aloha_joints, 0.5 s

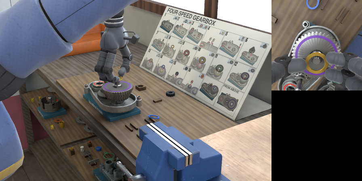R joints 127 37 -115 133 -69 20 -4, 558 -145 139, 0 0 -100, -99 -12 0, 30, tips 0 -28 159, 15 24 160, -15 25 160. Torso joints 550. Base. Camera -298 -922 597, 71 58 -40, 62 -78 -2
[2.218, 0.640, -2.016, 2.318, -1.205, 0.343, -0.069, 0.20, 0.000, -0.028, 0.159, 0.015, 0.024, 0.160, -0.015, 0.025, 0.160, 0.550, 0.000, 0.000, 0.000]

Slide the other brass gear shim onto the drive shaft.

[2.193, 0.641, -2.025, 2.320, -1.201, 0.315, -0.071, 0.10, 0.000, -0.022, 0.156, 0.015, 0.019, 0.158, -0.015, 0.020, 0.158, 0.550, 0.000, 0.000, 0.000]
